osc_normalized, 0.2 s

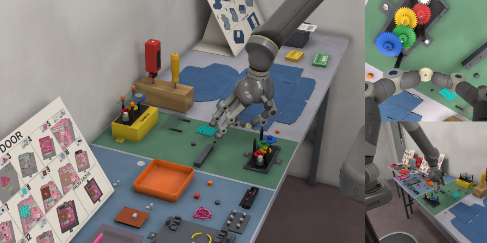R 494 -103 91, 12 -5 -99, 73 68 5, 14, tips 0 -20 158, 30 100 174, 0 18 160, -30 100 174. Base. Camera -36 1360 1002, 39 -77 -50, -89 -46 1

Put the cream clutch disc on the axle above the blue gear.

[-0.190, -0.055, 0.071, 0.063, 0.046, -0.433, 1.00, 0.000, 0.000, 0.000, 0.000, 0.000, 0.000, 0.000, 0.000, 0.000, 0.000, 0.000, 0.000, 0.000, 0.000, 0.000]
